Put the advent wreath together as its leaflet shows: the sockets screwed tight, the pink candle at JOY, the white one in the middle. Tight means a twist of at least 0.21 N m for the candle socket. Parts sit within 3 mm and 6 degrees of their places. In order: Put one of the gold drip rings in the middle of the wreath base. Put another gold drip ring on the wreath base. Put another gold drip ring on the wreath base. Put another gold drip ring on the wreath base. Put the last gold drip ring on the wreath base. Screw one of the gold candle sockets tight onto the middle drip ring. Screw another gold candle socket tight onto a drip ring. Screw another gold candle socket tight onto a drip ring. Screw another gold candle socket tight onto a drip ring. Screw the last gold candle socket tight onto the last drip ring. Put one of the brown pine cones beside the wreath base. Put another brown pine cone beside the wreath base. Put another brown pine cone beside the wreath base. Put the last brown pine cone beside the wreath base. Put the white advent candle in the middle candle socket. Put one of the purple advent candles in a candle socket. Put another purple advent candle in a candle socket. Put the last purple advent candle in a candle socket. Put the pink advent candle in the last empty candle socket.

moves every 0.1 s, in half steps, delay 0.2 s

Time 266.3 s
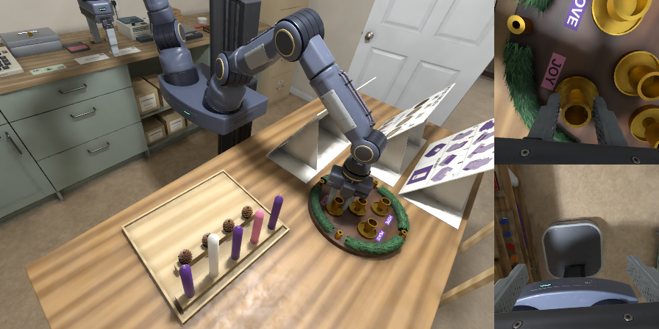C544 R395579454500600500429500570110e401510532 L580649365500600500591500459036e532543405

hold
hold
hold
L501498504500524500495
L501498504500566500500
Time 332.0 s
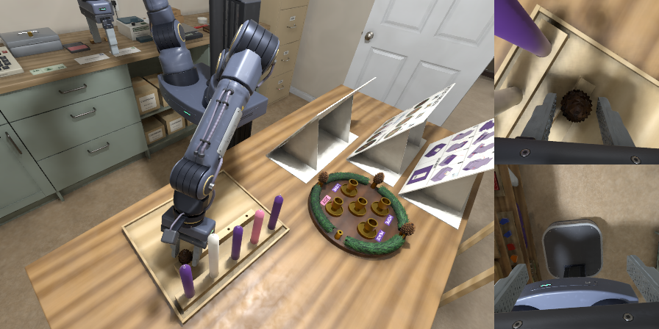C544 R395579454500600500429500570110e401510532 L474649318490596474407500536039e507549393

hold
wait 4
L501486504
L501474504
L499460502
L501452506
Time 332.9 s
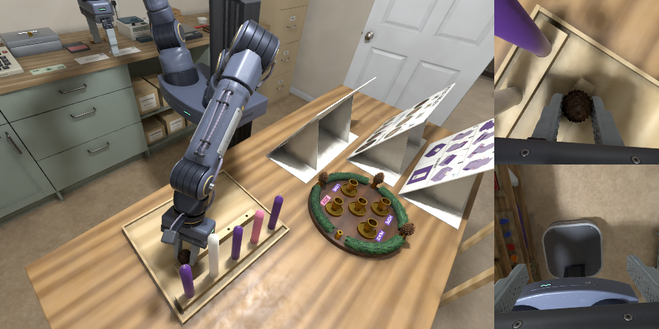C544 R395579454500600500429500570110e401510532 L474649318490596474407500536031e507548393

L520446526500494500500
L541448552500486500500
L560466572500484500500
L569486585500486500500
L574496590500486500500
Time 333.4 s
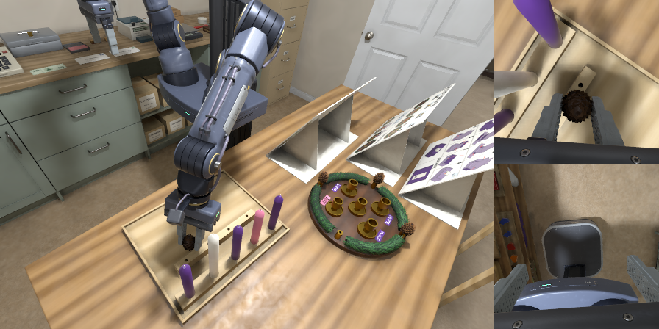C544 R395579454500600500429500570110e401510532 L477638322491596474405500533031e510538400

L578496587500484500500
L582496579502484500500
L591496573502484500500
L596496560500486500500
L602496548500486500500
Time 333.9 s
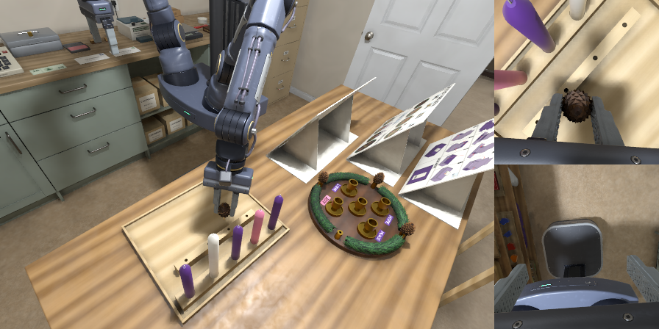C544 R395579454500600500429500570110e401510532 L498635345495596472401500517031e517525417

L609496536500484500500
L612494523502484500500
L615494510500484500500
L616496498500484500500e533514503
L613496484500484498500
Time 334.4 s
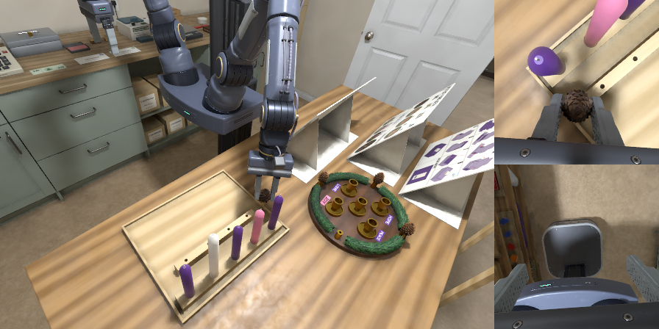C544 R395579454500600500429500570110e401510532 L525634356499596472400500503031e523521427

L610494470500484498500
L608494461500484500500
L602496454500486500500
L604496451500486498500
L596498455498486499500
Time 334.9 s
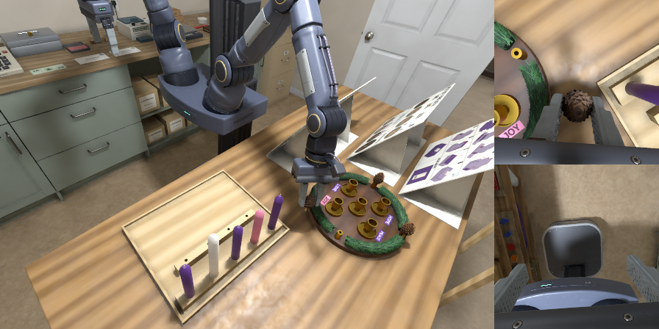C544 R395579454500600500429500570110e401510532 L555633351503596473401499489031e532527424

L570512467498486499500
L543526482500490500500
L517522494500494500500
hold
hold
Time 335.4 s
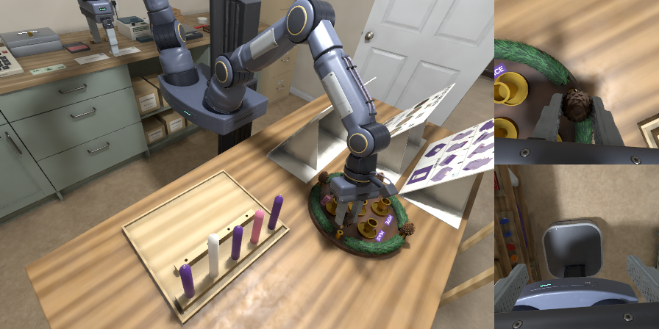C544 R395579454500600500429500570110e401510532 L576636340506596474403500477031e540539415

L500496502
hold
hold
hold
hold
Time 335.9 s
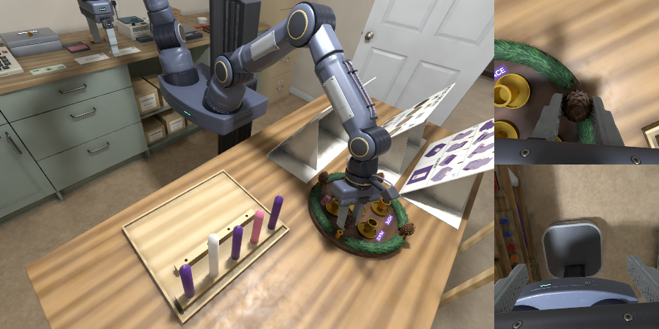C544 R395579454500600500429500570110e401510532 L577637340506596473403500476031e540540414

L499506502
L497514503
L497518503
L499516504
L501508504
L500502502
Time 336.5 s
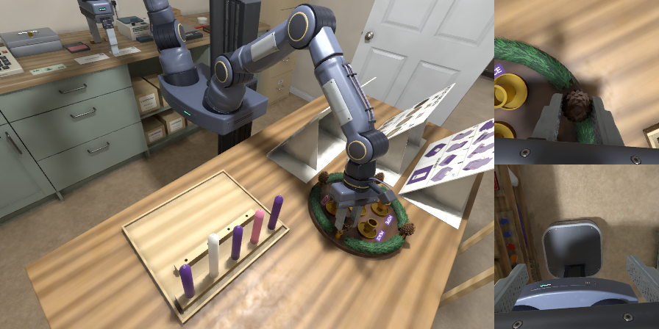C544 R395579454500600500429500570110e401510532 L577640340506596473403500476031e541541414

hold
hold
L500512502
L500526502
L500526502
